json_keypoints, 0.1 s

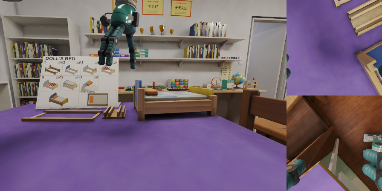R 374 -292 965, 8 1 -100, -100 0 -8, 79, tips 0 -49 145, 12 48 146, -12 48 146. L 439 316 990, -2 13 -99, 98 18 0, 125, tips 0 72 146, 12 -71 147, -12 -70 147. Base. Head 34 9. Camera 169 52 944, 82 56 -15, 56 -83 0
{"right": {"points": [364.8, -292.7, 1084.5, 423.8, -291.9, 968.9, 325.1, -292.1, 960.9], "thumb": [0.0, -48.6, 145.3], "index": [11.5, 47.6, 146.4], "middle": [-11.5, 47.5, 146.5]}, "left": {"points": [441.6, 300.5, 1108.8, 510.4, 328.7, 989.9, 367.8, 302.8, 989.6], "thumb": [0.0, 71.6, 145.7], "index": [11.5, -70.5, 146.7], "middle": [-11.5, -70.3, 146.9]}, "base": [0.0, 0.0, 0.000], "head": [0.598, 0.149]}

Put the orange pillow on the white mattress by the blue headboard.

{"right": {"points": [364.8, -292.6, 1084.4, 424.2, -291.9, 968.9, 324.7, -292.1, 960.8], "thumb": [0.0, -49.3, 145.3], "index": [11.5, 47.3, 146.4], "middle": [-11.5, 47.3, 146.2]}, "left": {"points": [411.3, 302.4, 1106.5, 482.5, 317.9, 986.8, 338.0, 312.2, 987.5], "thumb": [0.0, 71.2, 145.8], "index": [11.5, -71.0, 146.8], "middle": [-11.5, -69.5, 147.0]}, "base": [0.1, -0.1, 0.000]}
